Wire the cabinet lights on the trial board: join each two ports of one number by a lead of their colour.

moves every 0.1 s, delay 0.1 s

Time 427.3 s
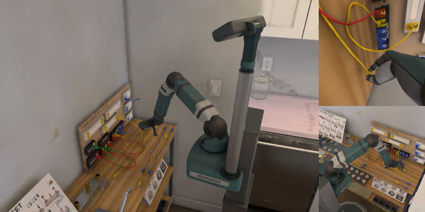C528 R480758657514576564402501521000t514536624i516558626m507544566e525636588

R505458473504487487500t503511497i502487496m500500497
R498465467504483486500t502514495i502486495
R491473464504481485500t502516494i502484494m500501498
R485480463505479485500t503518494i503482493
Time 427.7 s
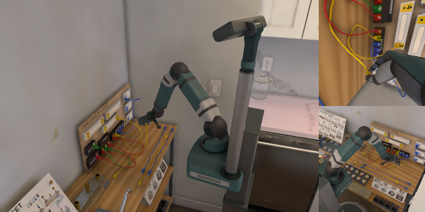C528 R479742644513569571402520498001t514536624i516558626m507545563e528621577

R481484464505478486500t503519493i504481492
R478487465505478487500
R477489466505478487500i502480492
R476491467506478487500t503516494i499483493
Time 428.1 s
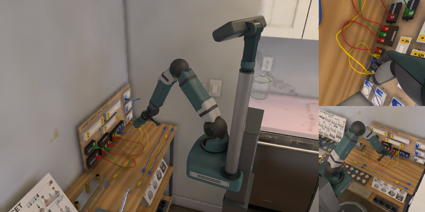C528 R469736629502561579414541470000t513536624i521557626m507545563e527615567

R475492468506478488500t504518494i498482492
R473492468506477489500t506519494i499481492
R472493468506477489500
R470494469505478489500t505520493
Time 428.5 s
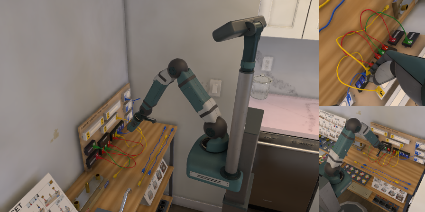C528 R457732616484555582437558448001t515536625i516558626m507545563e524613560

R468494469505478490500
R465494471506478491500
R462495473506479492500
R462498482504484494500
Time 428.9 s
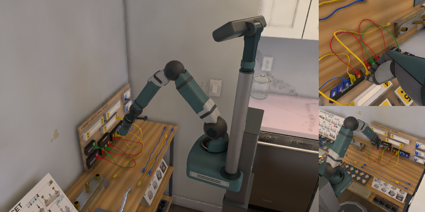C528 R444730606468553579462569438001t515536625i516558626m507545563e520614556

R464500490503489496500
R472501498501494498500
R481501501
R490501502t502517494i503483494
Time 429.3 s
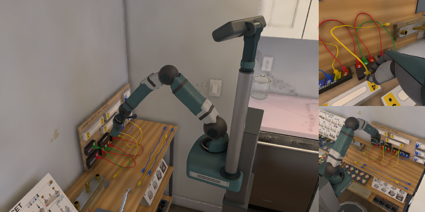C528 R429730603460552575475573436001t515536625i516558626m507545563e514619554

Rt501511496i502489496
Rt501509497i502490497
hold
Rt501510497
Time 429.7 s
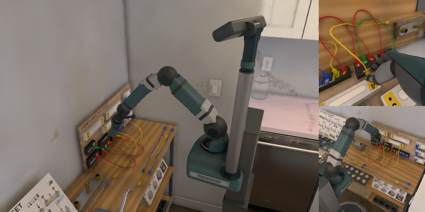C528 R428730603460552575475573436002t515535625i516558626m507545563e512620555

hold
hold
R498500501
R495500501
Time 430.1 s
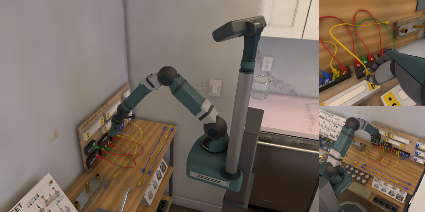C528 R428730603460552575475573436002t515535625i516558626m507545563e512620555

R494500502
R495500502
R496500501
R495500501
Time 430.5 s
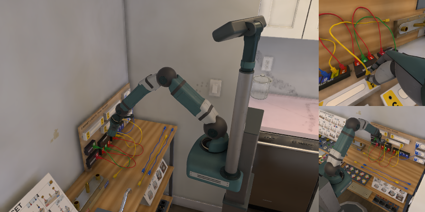C528 R425730604460552575475573436002t515535625i516558626m507545563e511622555

R495500502
R495499502
R495498503t500510497i501489496
R494499503t500512496i501487495
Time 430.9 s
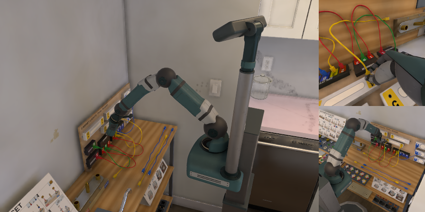C528 R424730604460552575475572436002t515535625i517558626m507545563e510623555

Rt500514495i502485494
Rt501516495i503484494
Rt501518494i503483493
Rt502520493i503481492
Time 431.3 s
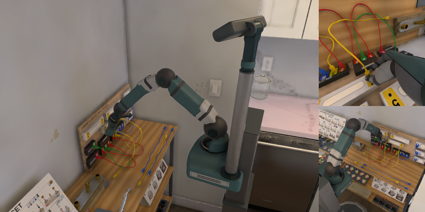C528 R423730605460552575475572436001t514535625i516557626m507545563e510623556

hold
hold
R497500501t503527489i505474488
R496500501t504530487i506471486
R494500502
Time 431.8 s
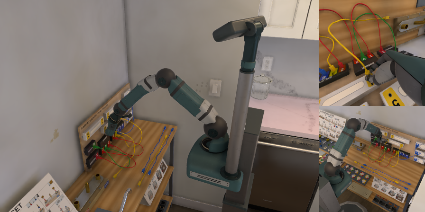C528 R423730605460553575475572436001t514535624i516557625m507545563e510624556

R492499503
R491499504t503531486
R491499504i506471485
hold
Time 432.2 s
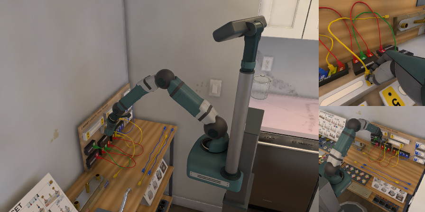C528 R421730605460553575475572436000t515536624i516557626m507545563e509625556

hold
R497500502t501529487
R500500501
R500500500
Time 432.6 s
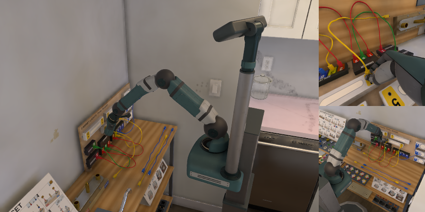C528 R421730605460553575475572436000t515536624i516557626m507545563e509625556

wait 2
Rt501515495i503484494
R500500500t501500500i500499500
Rt500498500i500502500
R501499499t500496500i499504500
R505496494500499500500t500491499i499510499m500500502
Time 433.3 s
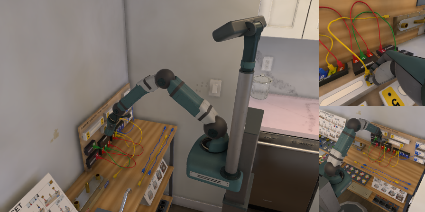C528 R421730605459552575475572436004t515533625i516560626m507545563e509624556

R510493488t500491499i499510499m500497504
R514491481497503502500t500495500i500506500m500499505
R516492477494508504500i500501500m500499507
R515496475490514506500m500500506
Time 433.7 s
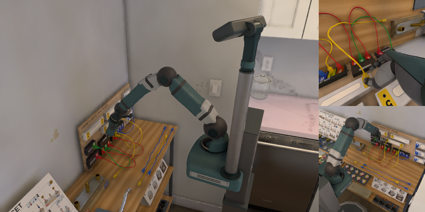C528 R425728600460553575473571435016t515526624i515569625m507543566e512620553

R514500475487520507500m500500502
R512503476485522508500m500500502
R510504478485522508500m500500502
R508506480484522508500
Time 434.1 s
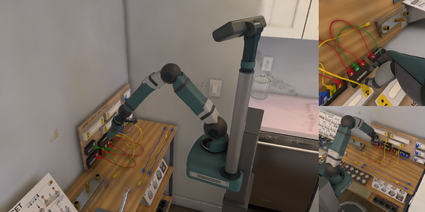C528 R432728588475564573445553435015t515526624i515569625m507543572e516614548

R507506481484523509500m499501502
R507507482484522508500
R507507483484522508500
R506507484484522508500
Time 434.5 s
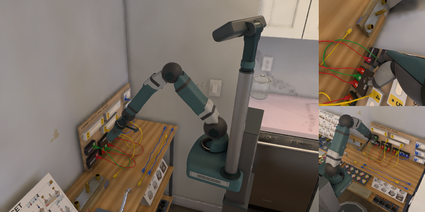C528 R436731580489577563420530449016t515526624i515569625m506544574e517613546

R506507485483522508500
R507508485483522508500
R507508485483521508500
R506508486483521508500
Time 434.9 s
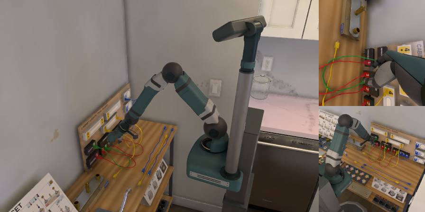C528 R438734574496588547405511470016t515526624i515569625m506544574e517612545

R506508487482521508500
R507509487482521508500
R507509486482520508500
R507510486482520508500
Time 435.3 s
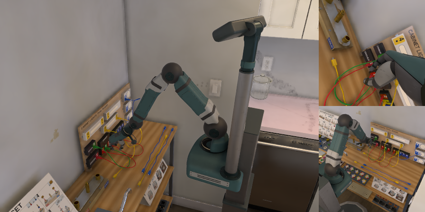C528 R441738567495597524400495501016t515526624i515569625m506544574e517613545

R507511487481520508500
R506513487481520508500
R505514486481520508500
R505517487481519508500
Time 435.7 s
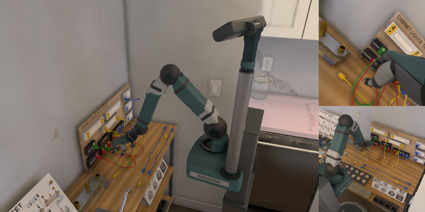C528 R443743560486599499406487533016t515526624i515569625m506544574e514615545

R504519488480519508500
R502521489480519508500
R501523490480518508500
R500524491482516507500
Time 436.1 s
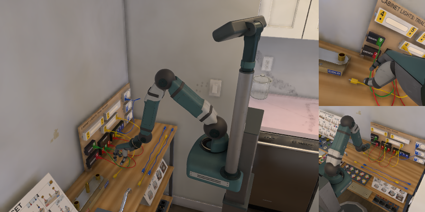C528 R444752553468591475424491564016t515526624i515569625m506544574e505624545

R499523493485513506500
R498520496490508504500
R498517497495504502500
R499510499
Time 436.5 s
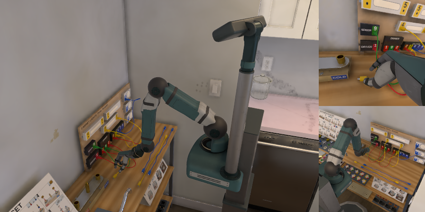C528 R443760550456583465436499576016t515526624i515569625m506544574e500632546

R500503500
hold
hold
hold
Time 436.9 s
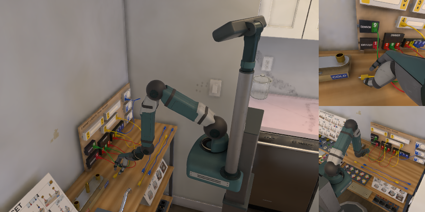C528 R443763550455582464436499577016t515526624i515569625m506544574e498635546

R496505498500499500500t500501500
R492511496t501505499i501495499m500500499
R492514496500499500500t500501500i500499500m501500500
R495514497t500505499i500495499m500500499
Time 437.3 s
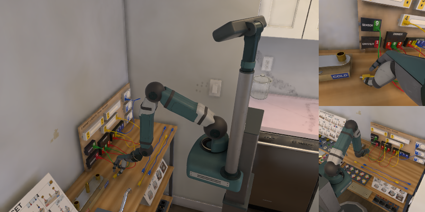C528 R441766549456582463436499576012t515528624i516566625m506544574e497637545

R497511499t500498500i499501500m500500501
R499507500
R500504500500500500500i500502501
hold
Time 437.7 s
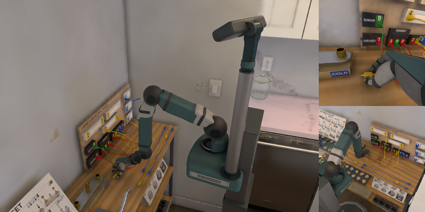C528 R439770548456582463435499576012t516528624i515567625m506544574e494642545

hold
Rt499504500i500495499m500500499
Rt500509498i501491497m500500497
Rt501515496i502485495
Rt500515496i502487496m500500497
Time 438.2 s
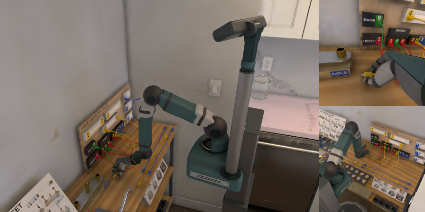C528 R440770548456582463435500576004t517533623i516560623m506544572e494642545

Rm500500497
R501500500t500512496i501490497m500500497
R508498499t500513496i502489496m500500497
R518494498t499510497i501490497m500500497
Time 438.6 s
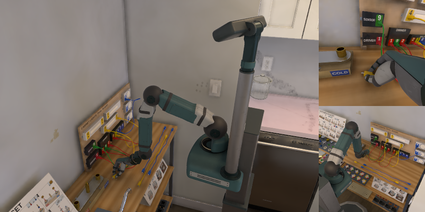C528 R440770548456582463435500576001t517535623i516559624m506544569e494642545

R530490498t499505499i500495499m500500497
R539487497500501500500t499503499i500497499m500500497
R546483495499502500500t500505499i501496499m500500497
R547478495498503500500t500507498i501494498m500501498
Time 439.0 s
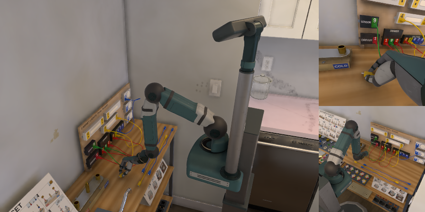C528 R452766547456582464436499577002t516535623i516559624m506544565e497637546

R529468498493507498500t500509497i501492497
R506458501487512497500t501510497i502490497m500501499
R488456504483515496500t501512496i502488496
R479460506483516495500t501506498i501494498
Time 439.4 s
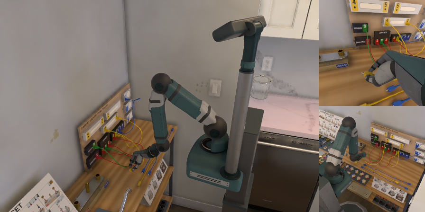C528 R464753546453579460444509583002t516535623i516559624m507545563e506623544

R476464508483517495500t501508498i501492498
R475467509483518495500t500510497i501490497
R474469510484518495500t501512496i502488496
R474470511484519495500t501513495i502487495
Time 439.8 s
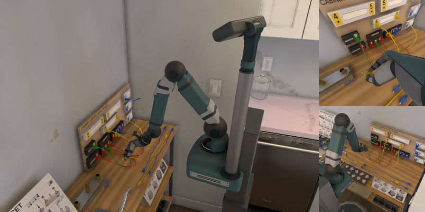C528 R454736549446570453468534588002t516536623i516559624m507545563e521608541

R474472512485520495500
R473472512486520495500t501514495i502485495
R470473511486520495500
R467474510487519495500
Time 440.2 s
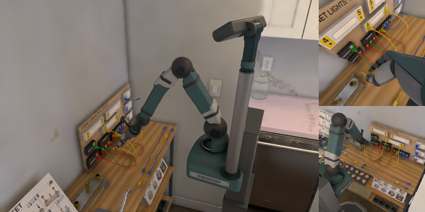C528 R442723554437563455496556583001t516536623i516559624m507545563e528604540

R462478509488519495500
R459482509489517495500
R460488508492513496500
R465494508495509497500
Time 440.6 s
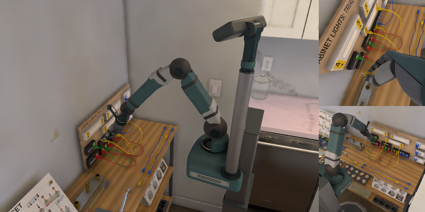C528 R426713558430560462523570568001t516536623i516558625m507545563e524606540

R474499507497505499500
R482501506
R491501503
Rt500509498i501491497
